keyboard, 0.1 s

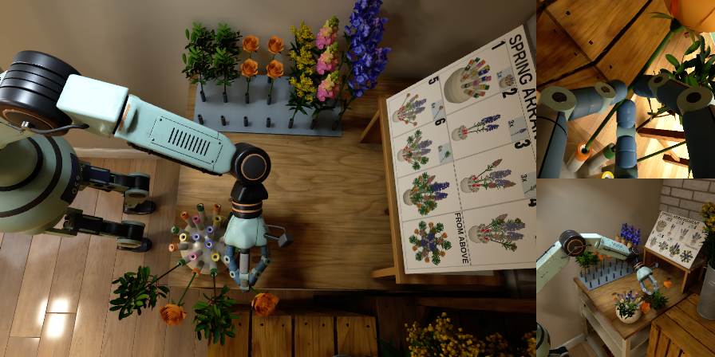R -10 745 25, 1 54 -84, -91 -34 -23, 9, tips 0 -7 144, 12 8 147, -14 9 146. Base. Camera 955, 4 95 32, 100 -4 0

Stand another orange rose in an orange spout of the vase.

> a1 w1 x9
